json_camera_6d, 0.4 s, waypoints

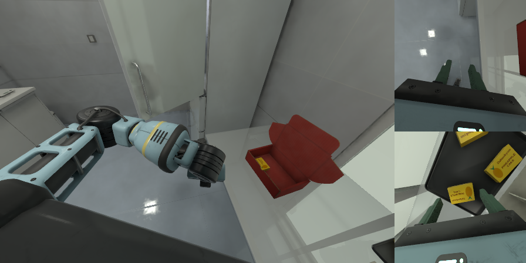R 687 357 388, 18 83 53, -59 52 -62, 88. L 31 168 496, 3 45 89, 99 7 -7, 41. Base. Head 14 40. Camera 594, 0 -76 -65
{"right": {"position": [0.687, 0.357, 0.388], "rotation": [0.787, 0.205, -0.581, -0.591, 0.520, -0.617], "gripper": 0.088}, "left": {"position": [0.031, 0.168, 0.496], "rotation": [0.098, -0.891, 0.443, 0.995, 0.073, -0.074], "gripper": 0.041}, "base": [0.000, 0.000, 0.000], "head": [0.245, 0.705]}

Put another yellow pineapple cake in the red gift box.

{"right": {"position": [0.687, 0.361, 0.392], "rotation": [0.791, 0.238, -0.564, -0.596, 0.511, -0.620], "gripper": 0.088}, "left": {"position": [0.031, 0.168, 0.496], "rotation": [0.098, -0.891, 0.443, 0.995, 0.073, -0.074], "gripper": 0.041}, "base": [0.000, 0.000, 0.000], "head": [0.247, 0.705]}
